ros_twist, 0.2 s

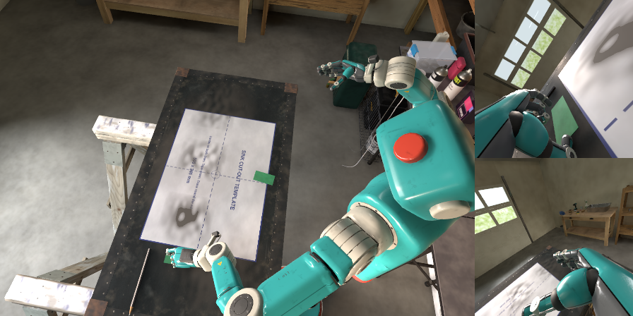R 347 -105 1482, 29 86 -42, 92 -37 -11, 63, tips 10 -8 81, 14 69 82, 3 70 83, -8 70 80, -19 69 68. L 272 404 1144, 22 22 -95, -67 -67 -31, 29, tips 10 -4 72, 10 -56 73, 4 -29 49, -7 -27 44, -14 -26 40. Camera 20 430 2035, 41 -33 -85, -58 -81 4

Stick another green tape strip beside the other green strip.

right_twist: {linear: {x: 0.000, y: 0.000, z: 0.000}, angular: {x: 0.00, y: 0.00, z: 0.00}}
right_gripper: {position: 0.063}
right_thumb: {thumb_x: 0.000, thumb_y: 0.000, thumb_z: 0.000}
right_index: {index_x: 0.000, index_y: 0.000, index_z: 0.000}
right_middle: {middle_x: 0.000, middle_y: 0.000, middle_z: 0.000}
right_ring: {ring_x: 0.000, ring_y: 0.000, ring_z: 0.000}
right_little: {little_x: 0.000, little_y: 0.000, little_z: 0.000}
left_twist: {linear: {x: 0.001, y: 0.000, z: 0.005}, angular: {x: 0.00, y: 0.00, z: 0.00}}
left_gripper: {position: 0.026}
left_thumb: {thumb_x: 0.000, thumb_y: -0.005, thumb_z: 0.001}
left_index: {index_x: 0.000, index_y: 0.000, index_z: 0.000}
left_middle: {middle_x: 0.000, middle_y: 0.000, middle_z: 0.000}
left_ring: {ring_x: 0.000, ring_y: 0.000, ring_z: 0.000}
left_little: {little_x: 0.000, little_y: 0.000, little_z: 0.000}
